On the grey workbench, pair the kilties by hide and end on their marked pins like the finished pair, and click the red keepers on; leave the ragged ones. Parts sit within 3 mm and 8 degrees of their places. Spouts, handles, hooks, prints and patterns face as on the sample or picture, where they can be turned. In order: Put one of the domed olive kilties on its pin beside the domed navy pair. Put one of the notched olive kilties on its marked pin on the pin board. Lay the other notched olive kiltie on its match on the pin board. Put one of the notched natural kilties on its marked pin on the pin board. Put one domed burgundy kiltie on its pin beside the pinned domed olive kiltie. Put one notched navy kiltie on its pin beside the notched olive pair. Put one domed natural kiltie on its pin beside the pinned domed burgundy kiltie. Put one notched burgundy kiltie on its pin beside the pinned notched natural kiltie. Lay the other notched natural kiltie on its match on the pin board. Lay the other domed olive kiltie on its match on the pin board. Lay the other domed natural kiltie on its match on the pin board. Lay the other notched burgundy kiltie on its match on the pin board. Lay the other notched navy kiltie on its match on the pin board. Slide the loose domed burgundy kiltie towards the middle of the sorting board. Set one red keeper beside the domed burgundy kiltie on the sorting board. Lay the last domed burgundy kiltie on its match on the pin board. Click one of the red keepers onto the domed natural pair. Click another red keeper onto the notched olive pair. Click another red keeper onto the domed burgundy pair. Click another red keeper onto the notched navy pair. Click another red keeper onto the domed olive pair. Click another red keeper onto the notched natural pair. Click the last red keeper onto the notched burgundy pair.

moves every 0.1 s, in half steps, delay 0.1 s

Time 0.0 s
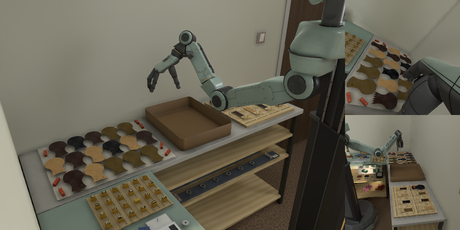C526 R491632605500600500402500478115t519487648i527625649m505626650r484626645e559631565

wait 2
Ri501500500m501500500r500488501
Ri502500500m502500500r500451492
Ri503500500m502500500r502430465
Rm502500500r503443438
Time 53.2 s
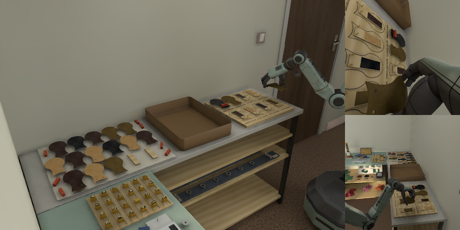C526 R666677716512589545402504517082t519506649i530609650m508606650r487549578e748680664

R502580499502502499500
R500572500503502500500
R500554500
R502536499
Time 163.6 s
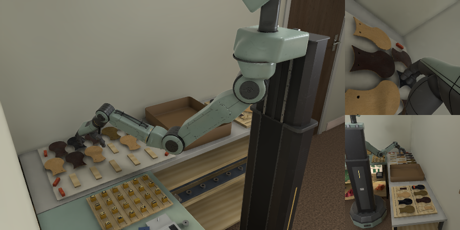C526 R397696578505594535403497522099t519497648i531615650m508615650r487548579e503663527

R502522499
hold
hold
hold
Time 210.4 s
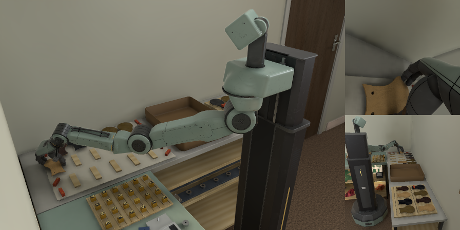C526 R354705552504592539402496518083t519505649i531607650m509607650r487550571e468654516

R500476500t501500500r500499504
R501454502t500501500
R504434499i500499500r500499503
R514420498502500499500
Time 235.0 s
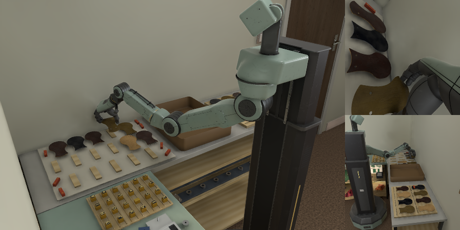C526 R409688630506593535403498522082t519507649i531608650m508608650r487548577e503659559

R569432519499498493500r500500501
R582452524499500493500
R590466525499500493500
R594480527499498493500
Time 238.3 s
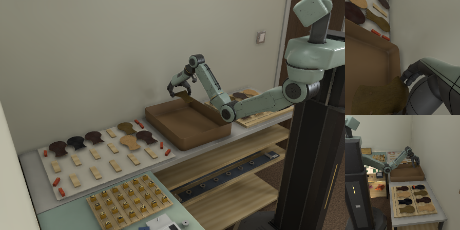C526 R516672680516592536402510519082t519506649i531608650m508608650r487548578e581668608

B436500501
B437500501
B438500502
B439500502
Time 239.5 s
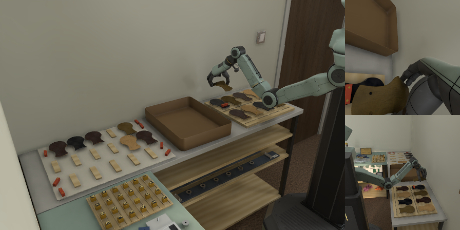C526 R577672718515592536402509518082t519506649i531608650m508608650r487548578e645668648

B471500500
B477500501
B483500501
B488500500
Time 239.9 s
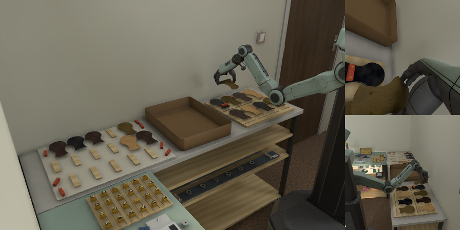C526 R590672726515592536402509518082t519506649i531608650m508608650r487548578e656668655

B493500500
hold
hold
hold
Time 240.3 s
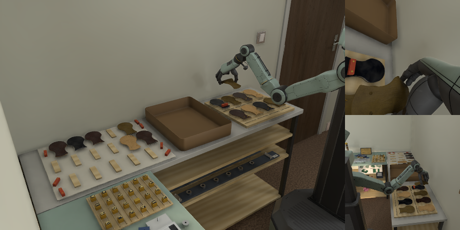C526 R593672728515592536402509518082t519506649i531608650m508608650r487548578e659668656

hold
hold
hold
hold
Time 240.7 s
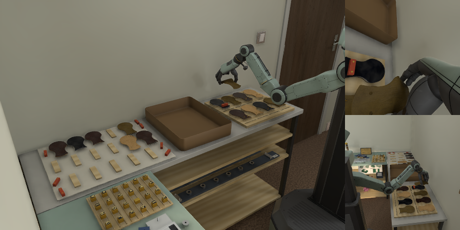C526 R593672728515592536402510518082t519506649i531608650m508608650r487548578e659668656

R512516505498502501500
R523536509498502504500
R522558510495502507500
R514576507495504507500
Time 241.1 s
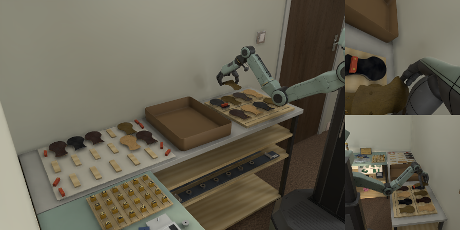C526 R595675728515592535402509519083t519506649i531608650m508608650r487548578e662671656

R507582502497504508500
R503574500498504507500
R501556502
R500538500
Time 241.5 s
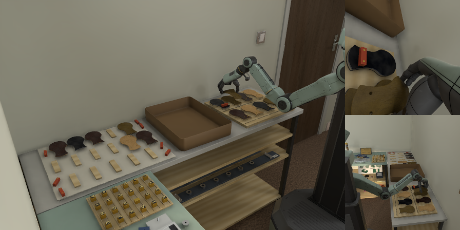C526 R597693729510594532402504521082t519506649i531608650m508608650r487548578e668680652

R502518499
R500504500
hold
hold
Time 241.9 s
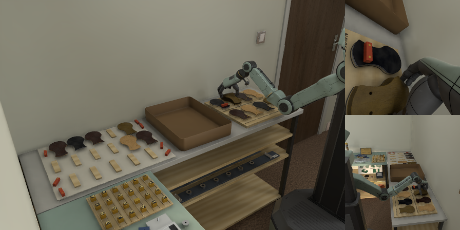C526 R597698729510594532402504521082t519506649i531608650m508608650r487548578e669682650

R502500499
R502502499500498500500
R502506499
R502510499
R500512500
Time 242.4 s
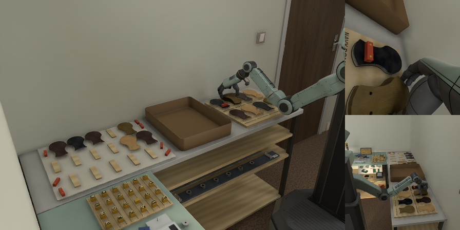C526 R597699729510594532402503520082t519506649i531608650m508608650r487548578e670682650

R500510500
R502506499
hold
hold
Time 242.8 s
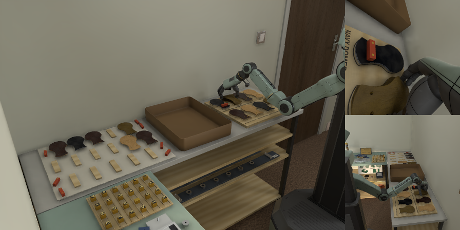C526 R597701729510594532402503520083t519506649i531608650m508608650r487548578e670683650

hold
R498504501501500504500t500501500i500499500
R497506505504502507500t500501500i500501500
R497506505505502506500t500499500m500501500
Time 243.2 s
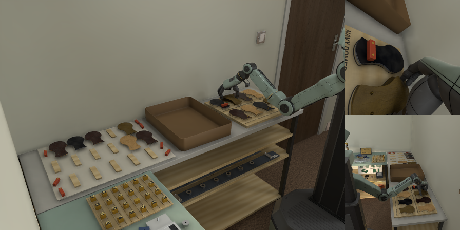C526 R597701729509594532402502520083t519506649i531608650m508608650r487548578e671683649

R498506504505500506500t500499500i500501500
R498504501t500499500i500501500m500502500
R498496501i500501500m500502500
R498482501t500496500i500504500m500505500
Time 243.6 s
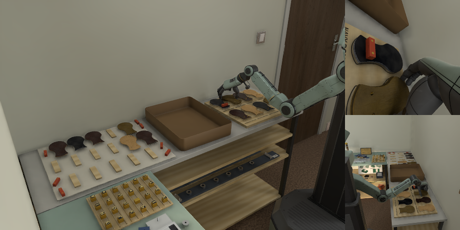C526 R597702730505594535402497521087t519504649i531610650m508609650r487548578e672686648

R497468500t500498500i500502500m500502500
R497444497t500495500i500504500m500504500r500500501
R495426491
R480416477i500501500r500500501
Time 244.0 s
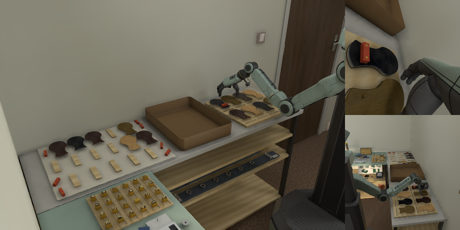C526 R596697730505594535402497521094t519500649i531613650m508613650r487548578e670683650

R464420462500502500500r500500501
R451434447
R441450435
R436466429
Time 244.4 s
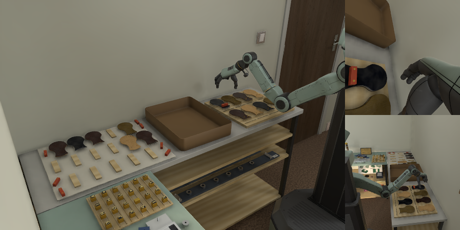C526 R591679724504594535402496522100t519497648i531615650m508615650r487548579e663677651

R433478426
R432488424500502500500
R432494424
R432496424
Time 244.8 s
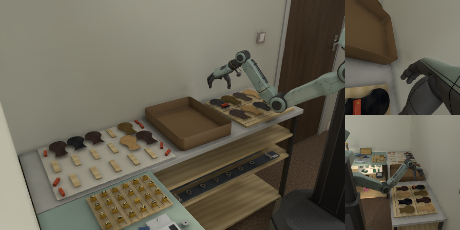C526 R574672706505594535403497523100t519497649i531615650m508615650r487548580e653675643

R432498424
R430500423
R432500421
R433500423
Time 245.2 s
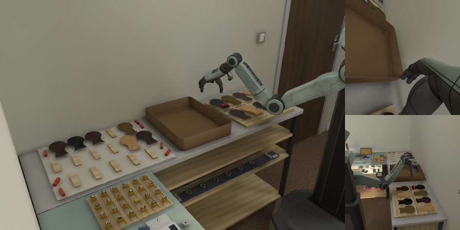C526 R559672688505594535403497523100t519497649i531615650m508615650r487548580e644672633

R436500429500502500500
R447500442
R463500458
R480498477
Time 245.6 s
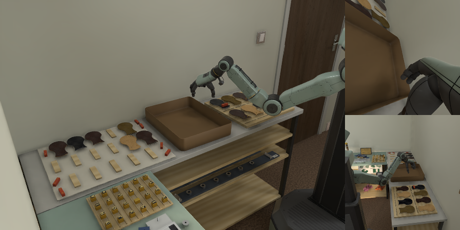C526 R545672673506593535403498524100t519497649i531615650m508615650r487548580e637668624

hold
hold
hold
B502500500
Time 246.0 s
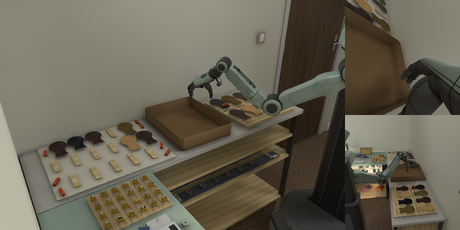C526 R543672670506593535403497524100t519497649i531615650m508615650r487548580e636668623

B506500500
B513500500
B521500500
B528500499
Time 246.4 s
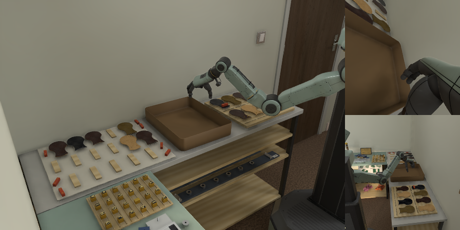C526 R541672669506594535403497524100t519497649i531615650m508615650r487548580e633668621

R497502497500500500500 B533500499
B539500499
B545500499
B550500499
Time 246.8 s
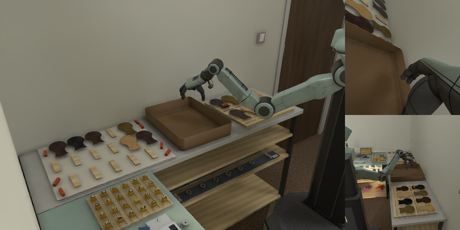C526 R531672662505594535403497524100t519497649i531615650m508615650r487548580e621668614

B553500499
B556500499
B559500499
B561500499
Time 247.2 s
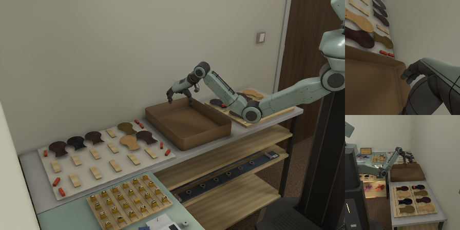C526 R509672649506594535403497524100t519497649i531615650m508615650r487548580e601668601

B562500499
B563500499
B562500499
B560500498
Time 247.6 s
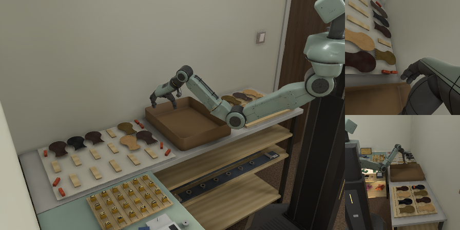C526 R485672634506594535403497524100t519497649i531615650m508615650r487548580e578668587

B558500498
B555500499
B551500499
B547500499
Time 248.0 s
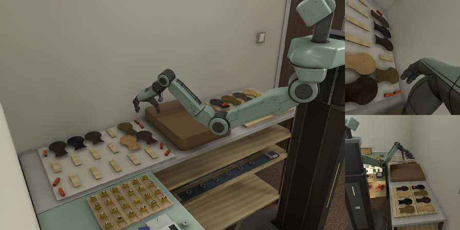C526 R466672623506594535403497525100t519497649i531615650m508615650r487548580e556668573

B542500499
B537500500
B531500500
B524500500
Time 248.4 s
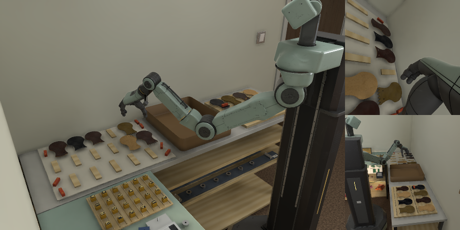C526 R449672613506594535403497525100t519497649i531615650m508615650r487548580e539668563

B517500499
B510500500
hold
hold
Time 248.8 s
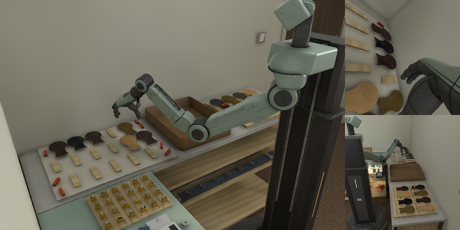C526 R440672607506594535403497525100t519497649i531615650m508615650r487548580e532668559

R502502499
R494522490
R486548481
R487576482
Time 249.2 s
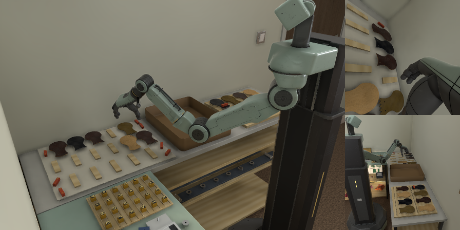C526 R440673607506594535403497525100t519497649i531615650m508615650r487548580e533669558

R494594490501498502500
R497600497
R499592498
R500574497
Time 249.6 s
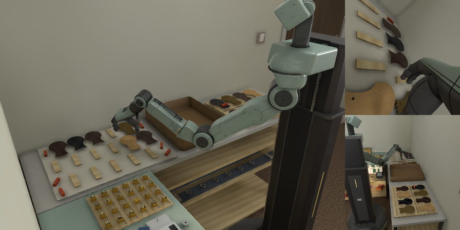C526 R438691604506593535403497524100t519497649i531615650m508615650r487548580e538677555

R502550499
R500524500
hold
hold
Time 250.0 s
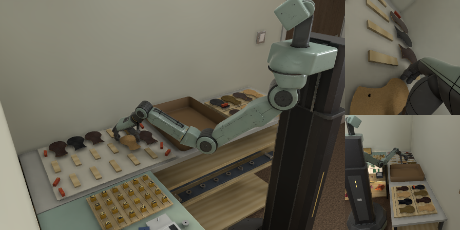C526 R438705604505593535403496524100t519497649i531615650m508615650r487548580e541681554

R500500500499498498500t500502500i500498500m500498500
Rt500506500i500495500m500495500
Ri500495500m500495500
Rt500501500i500499500m500499500
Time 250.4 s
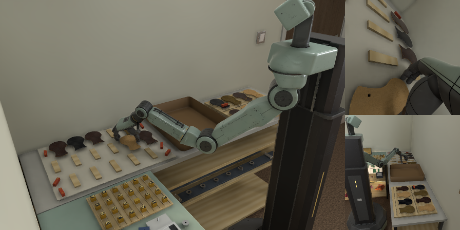C526 R438705604505594535403497524095t519499649i531613650m508613650r487548580e541680554

Rt500504501i500497501m500498500r500500499
Rt501508501i500495501m500497500r500500496
Rt501509501m500496500
Rr500500496
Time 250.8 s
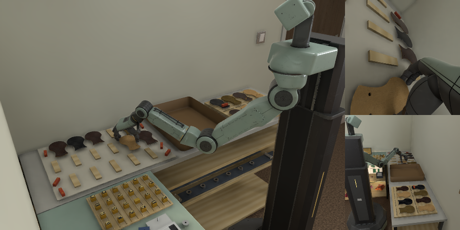C526 R438705604505594535403497523089t519503649i531612650m508610650r487549578e541680554

Rt500505500i500494500r500500497
Rm500499500r500500497
Rt500504500i500495500m500498500r500501497
R500500500r500501497
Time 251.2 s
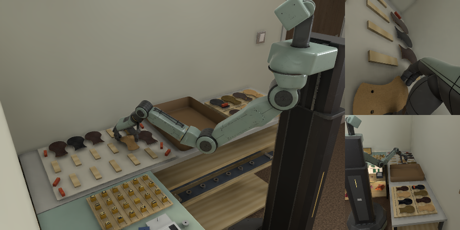C526 R438705604505594535403497524082t519507649i530609650m508607650r487549574e541680554

R500496500t501501500i500497500r500501497
R500486500r500501499
R500474500t500497499i500499500m500501500r500500503
R501452502r500499505
